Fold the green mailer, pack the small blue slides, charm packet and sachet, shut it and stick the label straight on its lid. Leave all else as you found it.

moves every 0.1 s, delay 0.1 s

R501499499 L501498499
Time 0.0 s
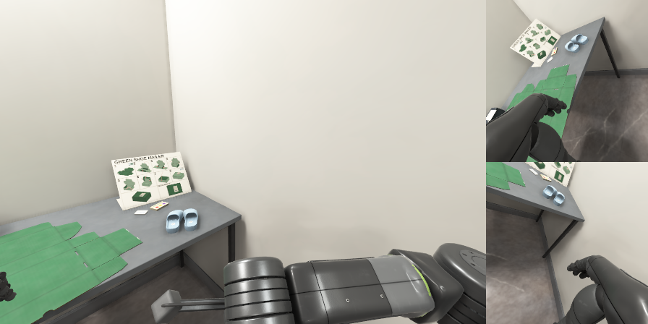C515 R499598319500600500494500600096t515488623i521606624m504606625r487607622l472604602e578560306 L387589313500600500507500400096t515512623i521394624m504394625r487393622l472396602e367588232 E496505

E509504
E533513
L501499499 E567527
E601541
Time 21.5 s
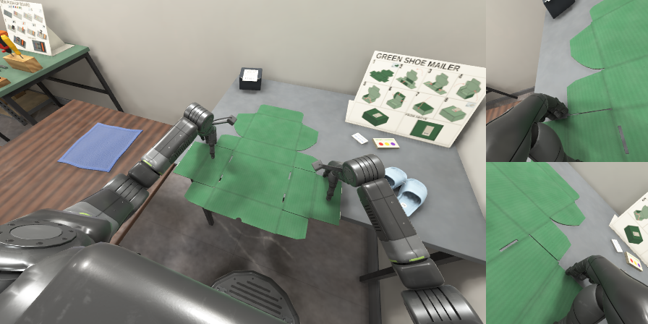C553 R574654342498599489521511597092t515492624i521597627m504602626r488602622l473599605e591619249 L467653385502598480508480402083t515503624i520404626m504405625r488403622l472403606e423612306 E520551

Ri501507497
Ri501506497 Lm500499500
Ri501506497
Ri501506497
R500499499500500500500t500501500i501508496l500499500 L500499499500500500500t500498500i500502500m499500500l500498499
R500492504503497501500t500505501i500501499m500496500r500495500l500499501 L503495496501503500500t500497500r500504500l501503501
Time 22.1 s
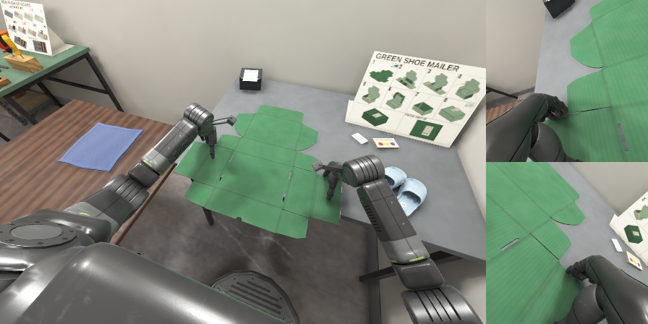C553 R574654342498599489522511597093t515492624i521600626m504602626r488602622l472599605e591619249 L467653385502598480508480402084t515503624i521403625m505403625r488403622l472403606e423612307 E520551

R500482511508491502500t500505500i500499499 L507489490501508499500t500488501i500507501m500504500
R500474515512487502500i500498500m500496500 L510484485502511499500t501477500i500513501m500508500
R499472516514486502500i500501499m500498500 L511483483503512499500t501472499i500516501m500510500l500501501
R499476516513487502500 L512486481503513499500t500508499i500497499m500501500l500502501
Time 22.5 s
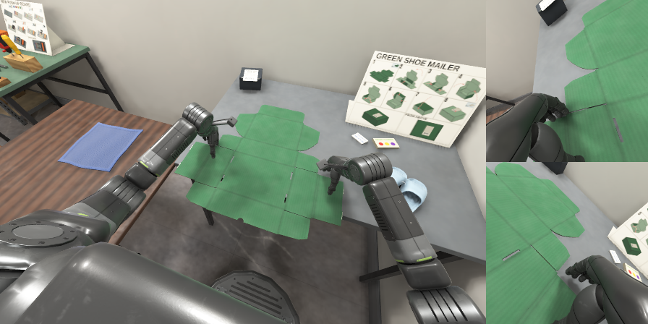C553 R573648346497600498511502599084t515497625i521596627m504598626r488598622l473597606e593618248 L469650382501598481499481402067t515491625i521411626m504407625r488406622l473405607e421612305 E520551

R500483516513487502500i500506498m500501500 L513491480504515499500t499518500i500491499m500497500l500501501
R499491515512487503500t500506501i500505499m500499500 L514497478506517499500
R499495514511488503500t500499500i500506498 L515500476507517499500l500499500
R500496514511488502500i500502499 L516501475507517498500
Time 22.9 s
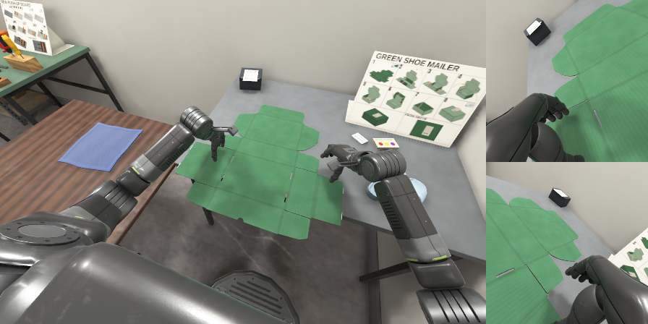C553 R573641353492599515492484598083t515499624i521597627m504598626r488597622l472598606e596616248 L474646374499599488478488403074t515497625i521408625m504408625r488407622l473407608e416613301 E520551

R500496514512488502500i500501499 L516501475507518498500
R499497513512489502500i500502499 L515501475507518498500
R499497514512489502500 L515501475507518499500
R500497514511488502500 L515502476507517499500
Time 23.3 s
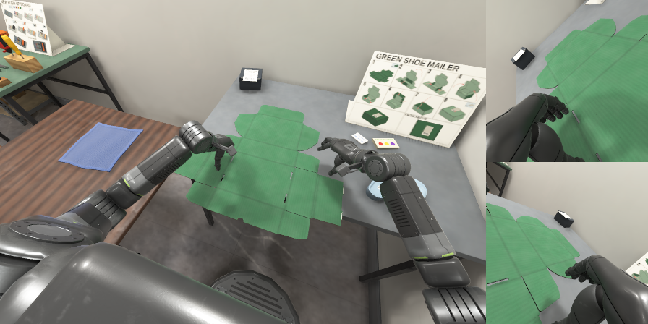C553 R572640360486595529477469592083t515497624i521595627m504596626r488597622l472598606e598615249 L481647365499600499454498411076t515499625i521408625m504407625r488407622l472406607e410614295 E520551

R500497514511488502500t500504501i500507498m500499500l500502499 L515502476507517498500
R500497515512488502500t501514502i500502500m500497500 L515502476507518498500
R500497515512488503500t501523501i500496501m500494500 L515501475507518499500
R500499513510490502500t501523500i500493502m500494500l500501499 L512502479507515499500
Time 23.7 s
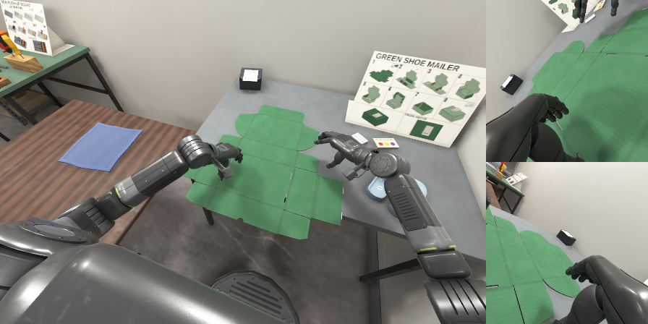C553 R572639367477589540463454581080t515501625i520597627m504595626r488597622l472599605e599612252 L487648356502600509433508426076t515499625i521408625m504407625r488407622l472406607e405613290 E520551

R500504510507493501500t499488498i501505498m500503499l500501500 L509506484506511498500
R498511507505495501500i501506498m500506500l499500500 L506508490505507498500
R498515504i500504498m500505500l500501500 L502510495504503499500
R498519502t500492499i500499499l500497501 L500512498504501499500
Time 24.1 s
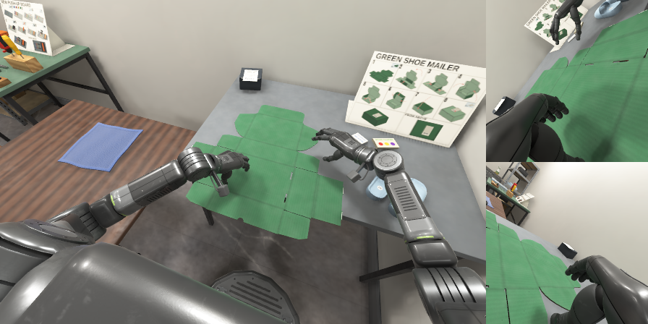C553 R571640372470583547456445571076t515505625i521598626m504595625r488597622l472600604e594612257 L492651349506598517422515439076t515499625i521408625m504407625r488407622l472406607e403613287 E520551

R498520502 L500513498503500498500
R499515501l500498501 L500509499503500499500
hold
hold
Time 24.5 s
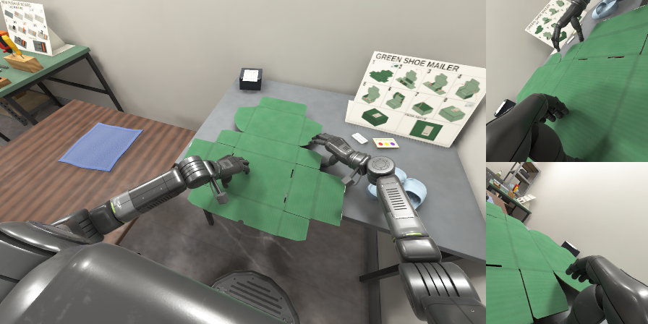C553 R570648373470583547456444570084t515497624i521596625m504596625r488597622l472597606e590614259 L492655349507597522422519441076t514499624i521408625m504408625r488407622l472406607e402615284 E520551

hold
hold
R500500500
R501500501 Lt501499500
Lm500499501
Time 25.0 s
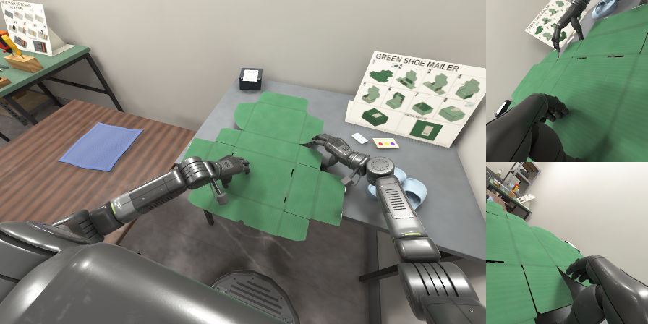C553 R571648373470583547456444570084t515497624i521596625m504596625r488597622l472598606e590614259 L492655349507597522422519441076t514499624i521408625m504408625r488407622l472406607e402615284 E520551

hold
hold
R493499502 Lt502499500
R487500504 L500503500
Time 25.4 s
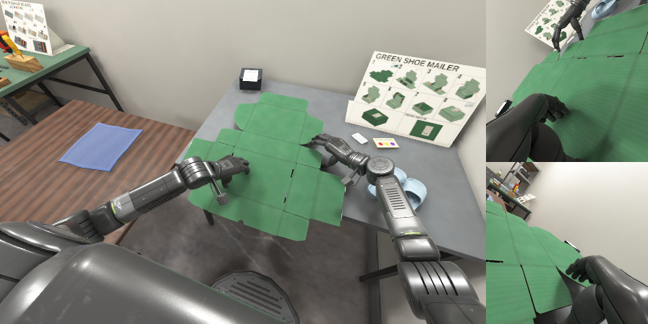C553 R571648374470583547456444570084t515497624i521596625m504596625r488597622l472598606e590613260 L492655349507597522422519441076t514499624i521408625m504408626r488407622l472406607e402615284 E520551

R484500505 L500503500499499499500m500499500
R486499505 L500503500498499500500
R490494504500501500500 L500504502492500503500
R492490503 L502505504486500505500
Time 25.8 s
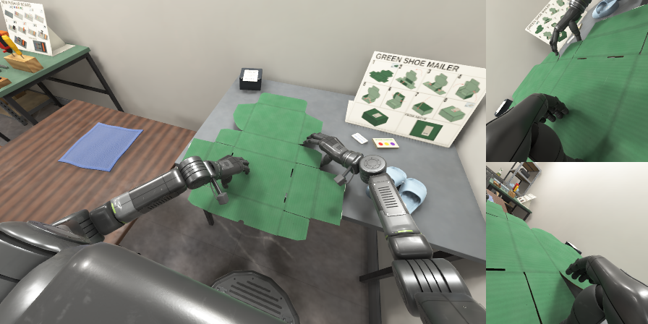C553 R566648376470583547456444570085t513496624i521596625m504596625r488597622l472598606e587614261 L492655349507597521422518440078t515500624i521408625m504407626r488407622l472406607e403615284 E520551

R489483505499500499500t504502501 L501507504485500505500
R484478507498500499500t505502501 L501509502488500504500t502496501m500499500
R478475510497500498500t505502501e505488510 L500510501492500502500t502495501m500498500
R474479511496501497500 L500511500495499502500t501494501
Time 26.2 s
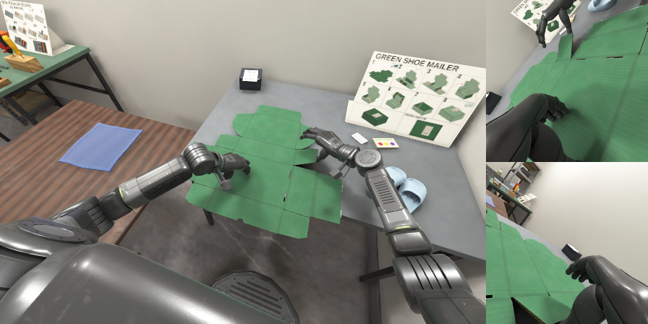C553 R561642378471584546455445571085t514496624i521596625m504596625r488597622l472598606e588612263 L492655350501600504421503439079t515502624i521408625m504408625r488407622l472406607e406613293 E520551

R471483513495501497500 L499511499497499501500t501493501m500497501
R468489514494500497500 Lt501492501
R467496515494500497500 Lt501492501m500496501
R467502515494500496500 Lt501491501
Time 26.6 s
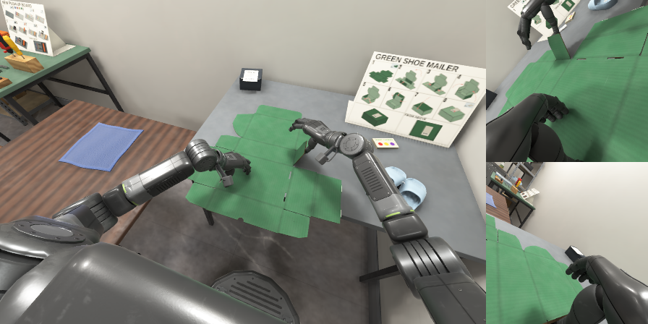C553 R549636382475588540453452574084t516497625i521596625m504596625r488597622l472598606e586607270 L492655351500600501421501438079t515502624i521408625m504409624r488407622l472406607e408613294 E520551

R469510514494500496500t500502500 Li500500501m500496502
R472515513495500497500 Lt501490501
R477521510496500498500t499502500 Li500500501m500496502
R483523508497500498500e481493512 Lt501490501m500495502
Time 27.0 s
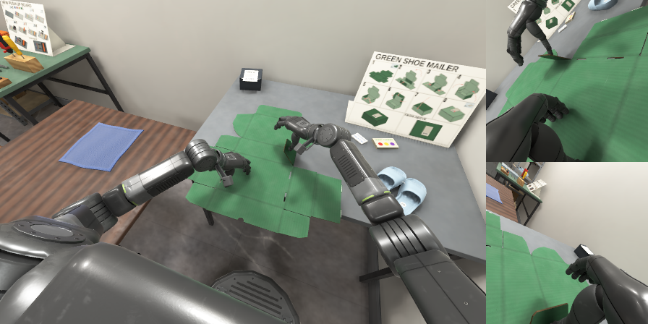C553 R538638387479592534451460578084t516497624i521596625m504596625r488597622l472598606e577602279 L492655351500600501421501438078t515502624i521408625m504409624r488407622l472406607e408613294 E520551

R487524506498500498500e485491511 Lt501489501m499495502
R489523506498500499500e484490511
R494515504 Lt501489501i500500499
Lt501489501
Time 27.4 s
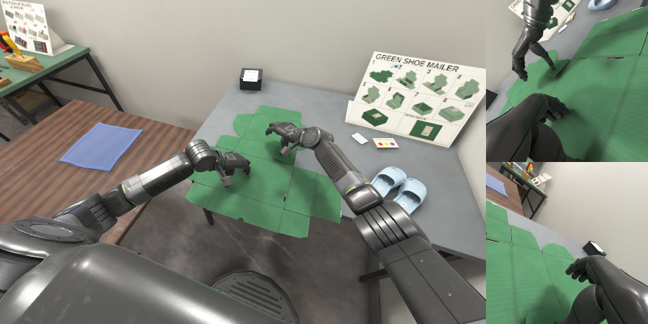C553 R530648390482594529450465579084t515498624i521596625m504596625r488597622l472598606e569599284 L492655351501600501421501438078t515501624i521407626m504408625r488407622l472406607e408613294 E520551

Lt501489501
R503504501 Lt501489501
R508493498501501501500t502504501
R515481495503501502500e530505489 Lm499495501
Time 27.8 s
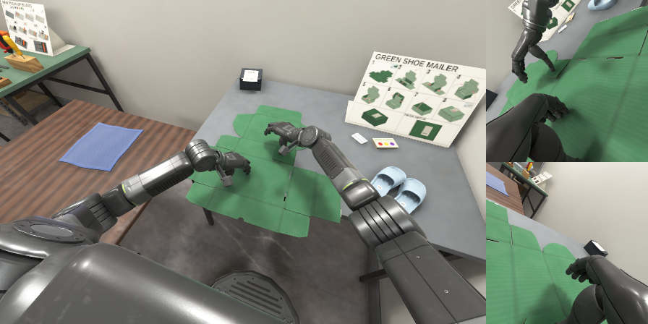C552 R530648391482594528450466580085t514496624i521596625m504596625r488597622l472598606e568597285 L492655351501600501421501438077t515500624i521407625m504408625r488407622l472406607e408613295 E520551

R522473492504500502500 Lm499495501
R526474490504500503500
R529479489505500504500t499499500 Lm499494501
R531484488505500504500t499498500
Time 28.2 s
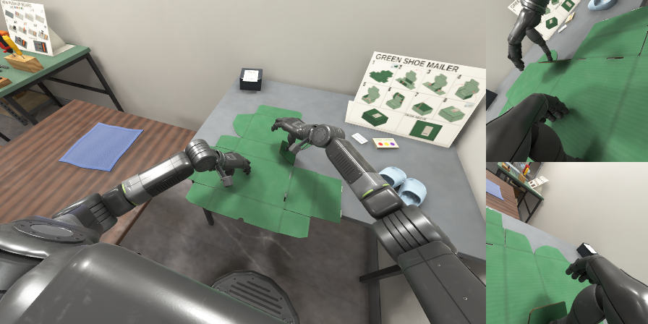C553 R537639387480592533451462578081t516500625i521596625m504596625r488597622l472598606e581599280 L492655351500600501421501438076t515499625i521407625m504408625r488407622l472406607e408613294 E520551

R522491492
R510497498501499501500
Rt500499500
R501501502500500500500
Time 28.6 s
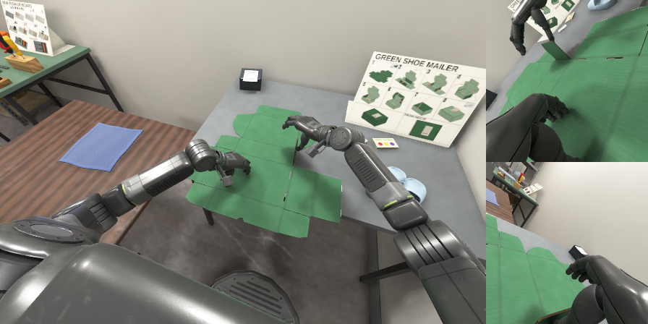C553 R545635384477590537452456576084t515498625i521596625m504596625r488597622l472598606e588601274 L492655351500600501421501438076t515499625i521407625m504408625r488407622l472406607e407613295 E520551

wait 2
Lm500494501
hold
R501501502 Lm500493501
R501502503
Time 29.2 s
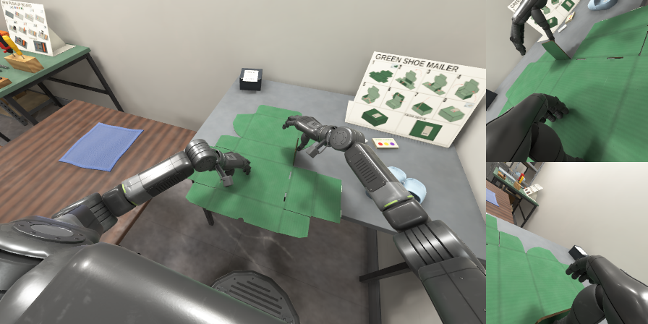C553 R545635384477590537452456576084t515497625i521596625m504596625r488597622l472598606e588601274 L492655351500600501421501438076t515499625i521407625m504408625r488407622l472406607e408613294 E520551

Lt500490500
Lm499493502
hold
hold
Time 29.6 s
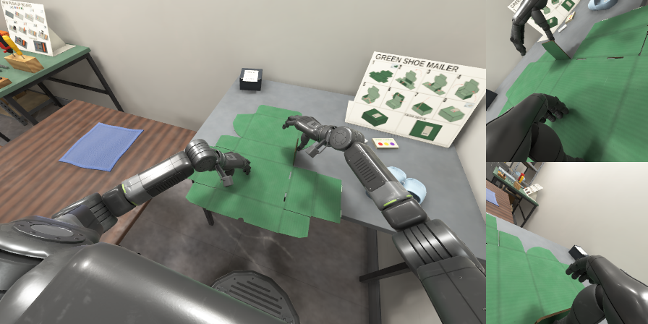C553 R545635384477590537452456576084t515497625i521596625m504596625r488597622l472598606e588601275 L492655351500600501421501438075t515498624i521407625m504408625r488407622l472406607e408613294 E520551

hold
Re506494501
Re509490502
R504500500 L500510499t501494501i500499500m499491501r500499500l500499500
R512498492498502499500 L500501499t500495501i500498500m499490501r500498500l500498499
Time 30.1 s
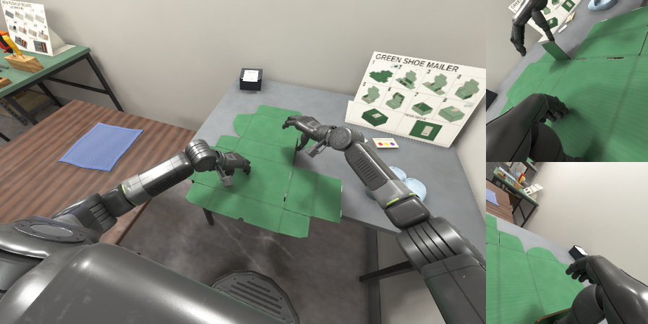C553 R545635384477590537452456576084t515497625i521596625m504596625r488597622l472598606e590599275 L492655351501600501421501438075t515497624i521407625m504408625r488407622l472406607e408613294 E520551

R522495484496505499500 L501491499t501496501m499489501
R528492479496506498500 L502481500499499501500t500501500
R525492475496506498500 L503475501t500507499m500501499
R507495464498507499500 L504483506500504500500t500507499m501507499
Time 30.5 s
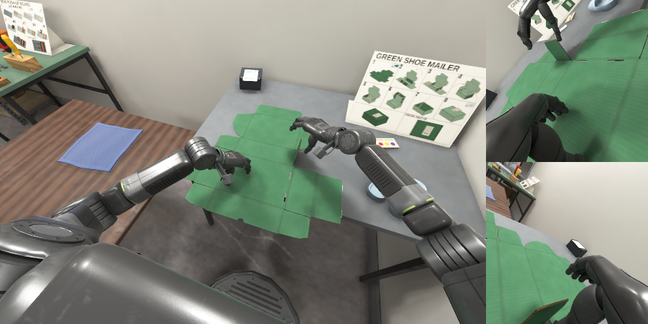C553 R553634378481592535456460580084t515497625i521596625m504596625r488597622l472598606e598598269 L492652349500600500422500438077t515493625i521406625m503398627r488405622l473406607e407612294 E520551

R488498452499509500500 L506493513500510500500m501507499
R476501446501510500500 L508499518500513500500
R474501446501510501500 L509500519500513500500t500501500m500502500
R475501446501510501500 L509501519500513500500
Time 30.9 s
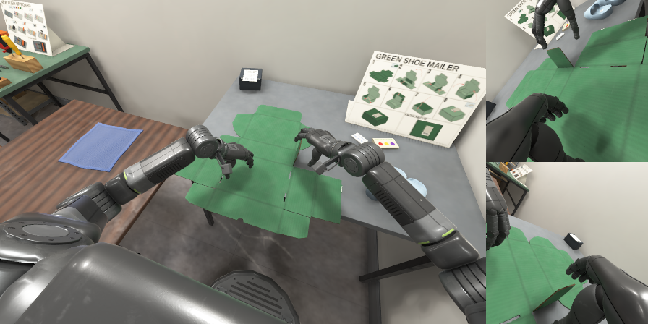C553 R552633364485593535464462585084t515497625i521596625m504596625r488597622l472598606e604606255 L494648354499600500417500445080t515500624i521406625m504404625r488405622l473406607e410609300 E520551

R476500446501510500500 L509500519500513500500
R476502446502511500500 L509501518500513500500
R474504447502511501500 L509501516500512500500
R471510449502511501500 L507503513500510500500
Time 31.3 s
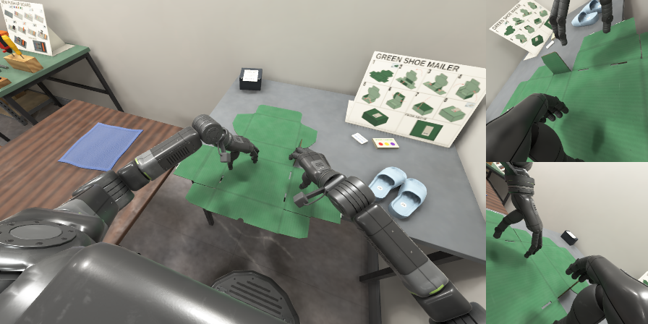C553 R541633339491591539478459589084t515497625i521596625m504596625r488597622l472598606e599619239 L498649363499600500407499464080t515501624i521406625m504405626r488405622l473406607e416607307 E520551

R469514451503511500500 L505504510501508500500
R468517452504511500500e458524453 L504506509501506500500
R467518452504511500500e457519450 L504505509500506500500
R467518452504511500500e455513447 L504506509500506500500
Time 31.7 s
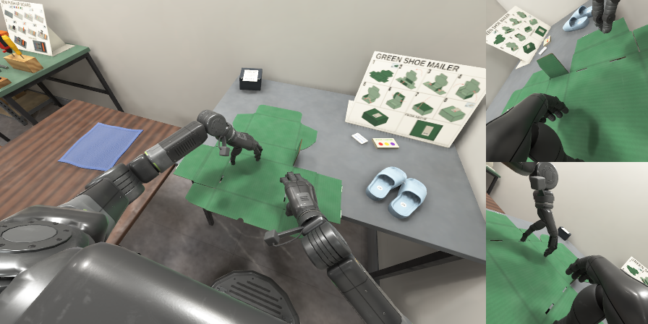C553 R530638320496589545493455589084t515497625i521596625m504596625r488597622l472598606e584630220 L501650368499600500403499476080t515501624i521406625m504405626r488405622l473406607e422606311 E520551

R470518456504511499500e457506450 L504506508500506500500
R480520475503508499500e472502469 L504509505500504500500
R491523497502504500500e491501493 L502513503
R500527513502502500500e501501509 L502516502500501500500
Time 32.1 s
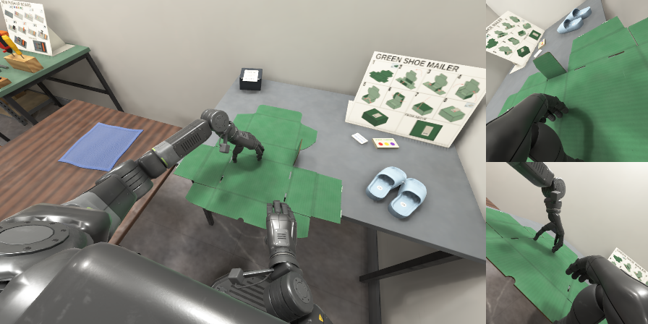C553 R518646303503587550506450587084t515497625i521596625m504596625r488597622l472598606e569633202 L502653372499600500401499483080t515501624i521406625m504405626r488405622l473406607e427606314 E520551

R504527520 L501516501
R505522525 L499517500
R505515527 Lm499495501
R504506524
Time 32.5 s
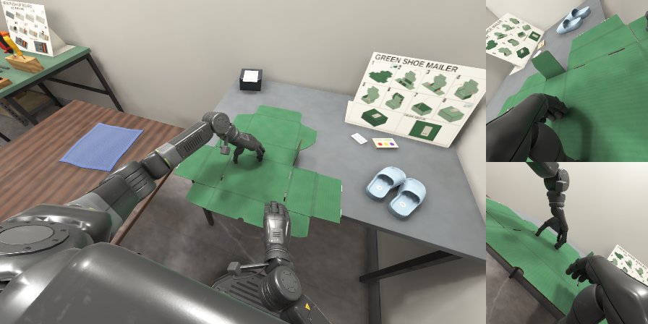C552 R519656311504586551507449585084t515497625i521596625m504596625r488597622l472598606e568634207 L503656373501600501401501484080t515503624i521406625m505410624r488405622l473406607e428607315 E520551

R503498518 Lt499497501m499493502
R502487510 L497517499m498492502
R502477507t501505501 Lm498492502
R502472507500499500500t501508501e504500511 Lt498497501m498491502
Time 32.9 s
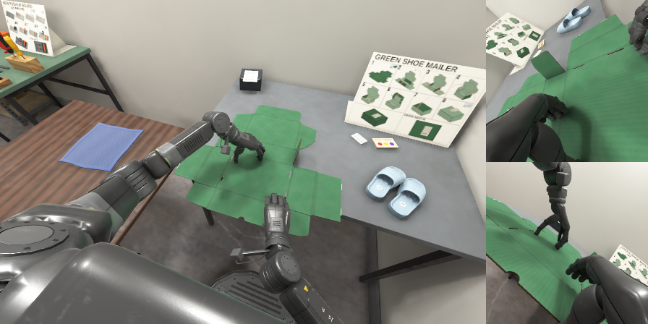C552 R520657317504586551507449586090t514492623i521596625m504596625r488597622l472598606e568635213 L503655374501600501401501484080t516502624i521405625m504409624r488405622l473406607e429607315 E520551

R503472510t501509501 Lm499490502
R504472515498498500500t501510501 Lt499496501
R505473519497497500500 Lt498496500m499489502
R506474524496496500500t501507501 Lm499488502
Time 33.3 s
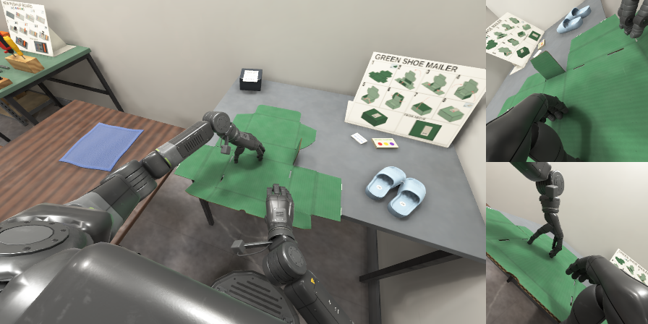C552 R520647320503586551506449586087t515495623i521596625m504596625r488597622l472598606e569635218 L503655374500600501401501484080t516502625i521405625m504409624r488405622l473406607e429607315 E520551

R507478528495495500500 Lm499488502
R509483535494495500500t501505502e512491541 Lm499487501
R511491538493494500500e514489542
R512499540493493500500e514487538 Lm499487501
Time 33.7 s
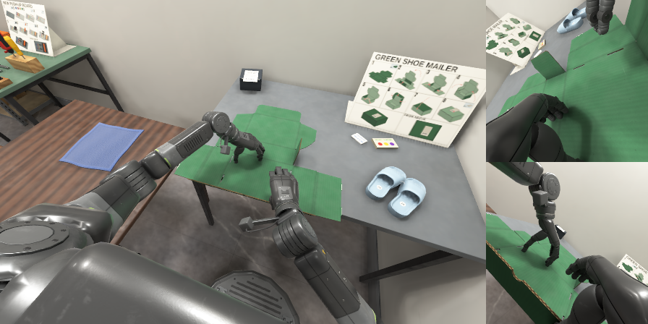C552 R523638331500589545500455589086t515495624i521596625m504596625r488597622l472598606e573633232 L503655374501600501401501484079t516501624i521405625m504408625r488405622l473405607e429607315 E520551

R511508539494492500500t501510502e514487532 Lm499487501
R510515536496492500500 Lt497497500
R508520529497493500500t501509501
R505514518499495500500
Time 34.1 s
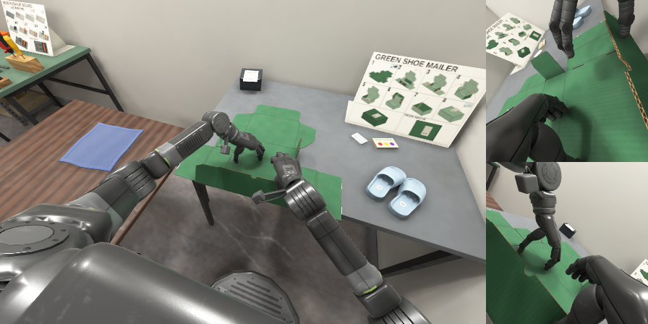C552 R526639343497593537492463592085t515496625i521596625m504596625r488597622l472598606e578627246 L503655374501600501401501484079t516501624i521405625m504407625r488405622l473405607e428607315 E520551

R503506508 Lm499486501
Rt499512502 Lt497498500
R501504501501499500500t499513502 Lm500486501
R496497489500495500500t498514502e503502491
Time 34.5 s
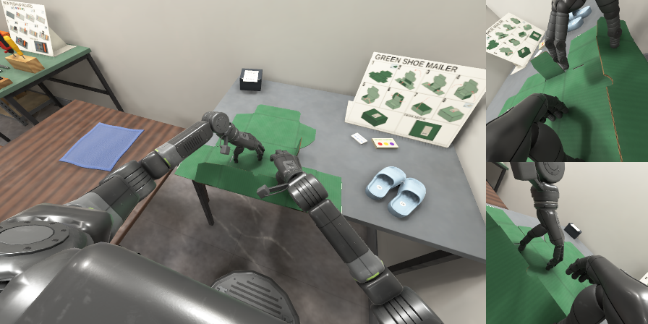C552 R527642349495594534487465593088t517493624i521596625m504596625r488597622l472598606e580626249 L503655374501600501401501484079t515500624i521405625m503406625r488405622l473405607e429607315 E520551

R489489476499490500500e508502488 Lt497499500
R483491466498486500500t499510501
R482498463497485499500 Lt496499500l500499500
R489503475497490499500t500502500
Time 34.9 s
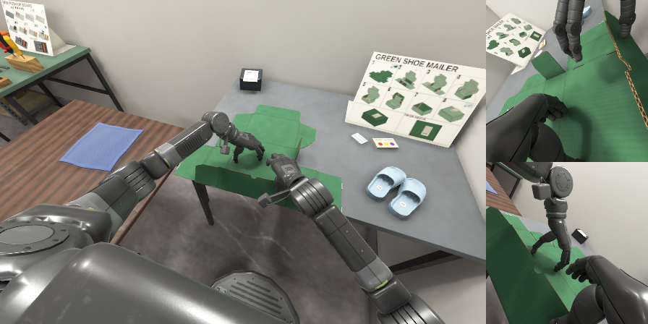C552 R523639339491594532476467591077t514504626i521596625m504596625r488597622l472598606e582626245 L503655374501600501401502484079t516500624i521405625m504406625r488405622l473405607e428607315 E520551

R496502491t500498499 Lm500485500
Rt500496499 Lt495499500
Rt500495499 Lt495499501
Rt500495500
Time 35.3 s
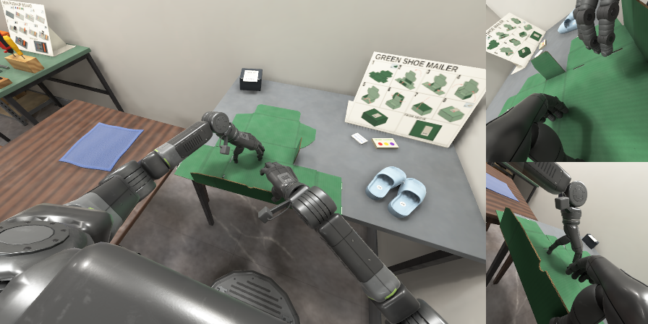C552 R520639333489595529467469589077t515504625i521596625m504596625r488597622l472598606e585626243 L503655374501600501401501484080t516500624i521405625m504406625r488405622l473404607e428607315 E520551

Rt500495500
Rt500496500 Lt495499500
Lt498492501i500505501m500499501
Lt500481500i500511501m500505500
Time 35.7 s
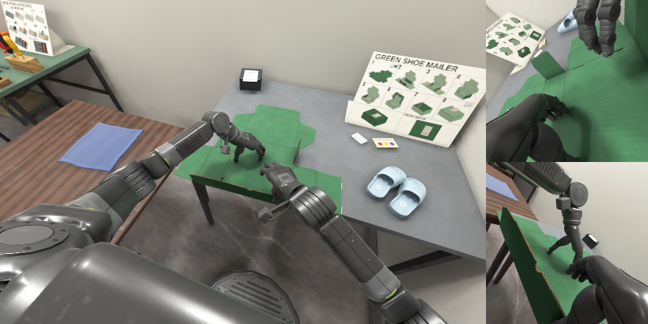C552 R520639332489595529467469589083t515498625i521596625m504596625r488597622l472598606e584626243 L503655373501600501401501483083t515501625i521405625m504401625r488405622l473404607e428607315 E520551

R503501500500499500500 Lt501469499i499516501m500509500
R516505491499493500500
R531510482497488499500 Lt501471499i499513501
R540513481497487498500 Lt500479499i500508500
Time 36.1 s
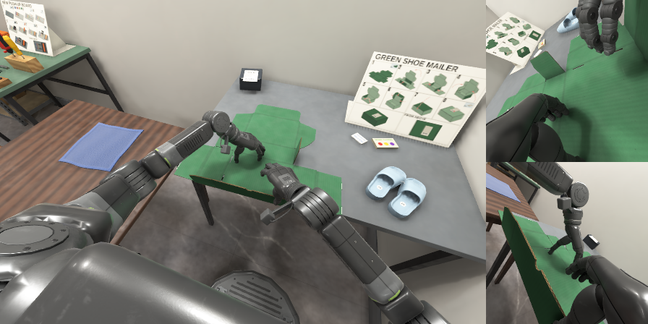C552 R520640332489595529466469589084t515497625i521597625m504596625r488597622l472598606e588625241 L503655373500600501401501484077t516499625i521410626m504404625r488405622l473404607e429606315 E520551

R541515485497488499500 Lt500488499i500504500m500501500
R540517489497489499500 Lt500494500i500501500
R537516494497490499500 Lt500497500i500499500m500499500
R526510508497491499500 Lt499500500i500498500m500498500
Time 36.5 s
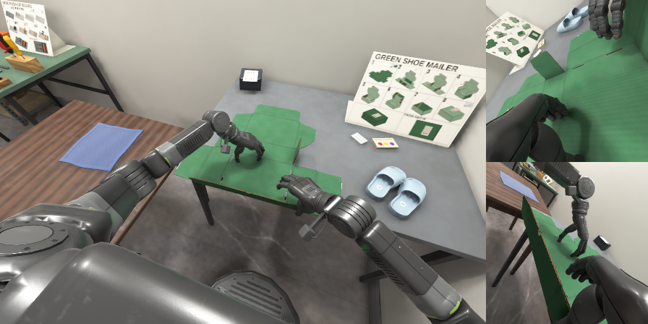C552 R535645324486596523450473583084t515497625i521597625m504596625r488597622l472598606e606615234 L503655374500600501401500484068t516494625i521411626m504409625r488405622l473404607e428606315 E520551

R514503524497493499500 Lt500501500i500497500
R505499533498493499500t499501500 Lt500502500i501496500m500498500
R500498534498492499500 Lt500503500m500498500
R493497534498490499500 Li501495500
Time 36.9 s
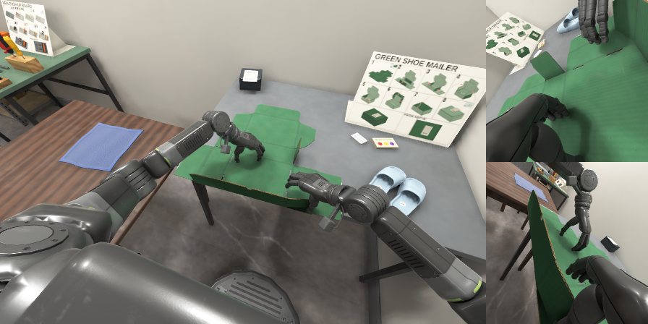C552 R545648330486597518439477576084t515497625i521597625m504596625r488597622l472598606e611608240 L503655374500600501401500484070t516495625i520412626m504408625r488405622l473404607e428606315 E520551

R486496533498489499500 Lt499503500i500494500
R478497530498489498500 Lt499504500
R473498525498489497500t499500499
R469500519497491497500
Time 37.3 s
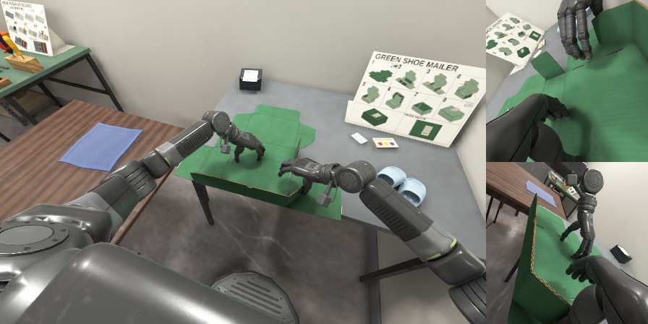C553 R541647341485598514430480568084t515497625i521597625m504596625r488597622l472598606e605605255 L503655373501600500401501484071t516495625i521413626m504407625r488405622l473404607e428606315 E520551

R466501514497494496500
R464502508496498496500t500501500
R465503502496500495500
R465505497496502495500
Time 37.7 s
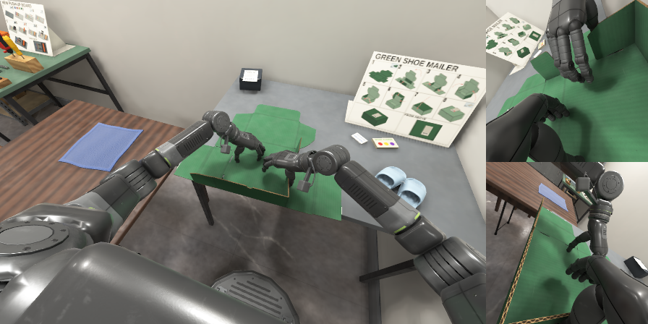C553 R526647347489599508421487560084t514497624i521597625m504596625r488597622l472598606e595604267 L503655373501600500401501484071t516495625i520413626m504406625r488405622l473404607e428606315 E520551

R468506493496504494500t501501501
R471507487496507495500
R476507484496509496500e488505502
R486505489498507498500
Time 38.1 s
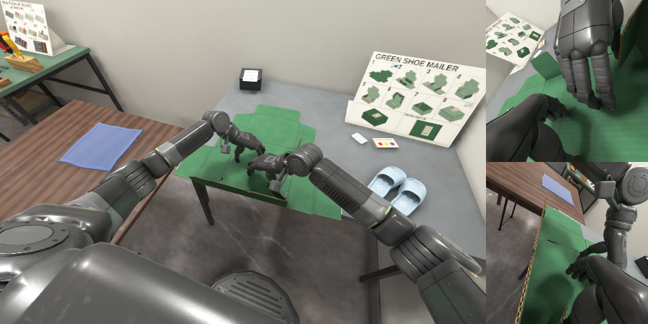C553 R513649344497600502424497565085t514497624i521597625m504596625r488597622l472598606e587605272 L503655373501600500401501484071t516495625i520413626m504406625r488405622l473404607e429606315 E520551

hold
hold
R503500503500499500500
R513497511501496502500t502500500
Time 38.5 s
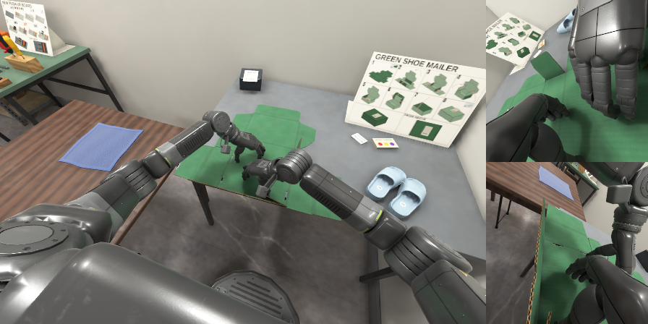C553 R509651341499600500428499570084t514497624i521597625m504596625r488597622l472598606e585606272 L503655373501600500401501484071t516495625i520413626m504406625r488405622l473404607e429607315 E520551

R525494519503493504500
R535493519505493506500
R538493513505496506500
R537491506504501505500t499500500
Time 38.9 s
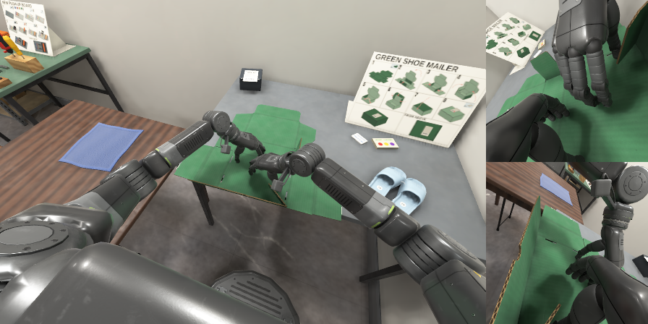C553 R518648346495600504423493564084t516498624i521597625m504596625r488597622l472598606e590603271 L503655373501600500401501484071t516495625i521413626m504406625r488405622l473404607e429606315 E520551

R532485502503505504500
R523474499503510503500
R515463497502514502500
R510458496501516502500
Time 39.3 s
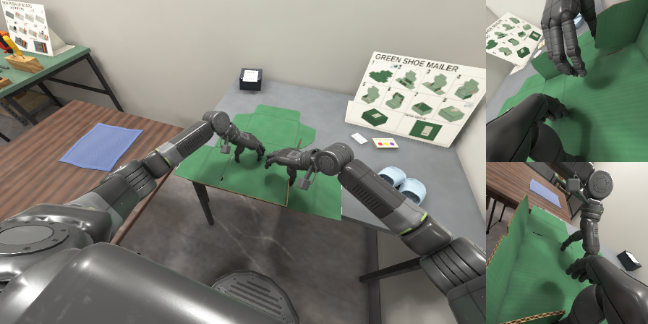C553 R530642347489599510428485568084t515497624i521596625m504596625r488597622l472598606e599602265 L503655373501600500401501484071t516495625i520413626m504406625r488405622l473404607e428606315 E520551

R510460496501516501500
R506476498501510501500
R502491501
hold
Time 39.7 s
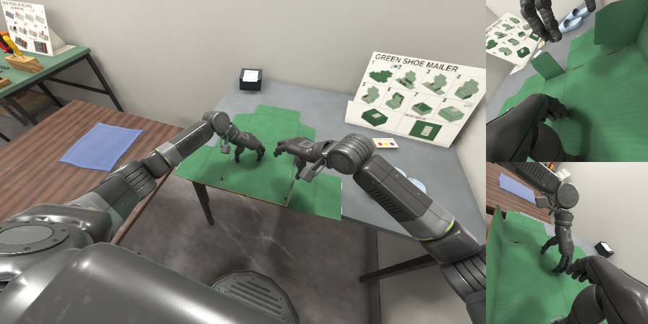C552 R534627346490598515443482580084t515497624i521597625m504596625r488597622l472598606e604600263 L503655373501600500401501484071t516495625i520413626m504406625r488405622l473404607e428607315 E520551

hold
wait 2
R499500501
hold
hold
